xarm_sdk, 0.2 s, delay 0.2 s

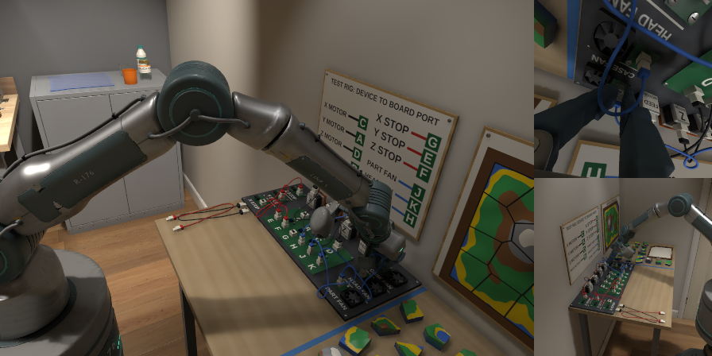R 784 134 46, 39 34 -86, -60 80 5, 9. Base. Camera 431 -500 628, 9 87 -49, 100 -8 5
arm.set_servo_cartesian([784.3, 133.5, 46.1, 176.8, 31.0, -144.4])
arm.set_gripper_position(88)
base.move(0.0, 0.0, 0.0)

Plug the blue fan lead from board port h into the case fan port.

arm.set_servo_cartesian([784.3, 133.1, 40.1, 176.9, 31.0, -144.4])
arm.set_gripper_position(0)
base.move(-0.1, 0.0, 0.0)
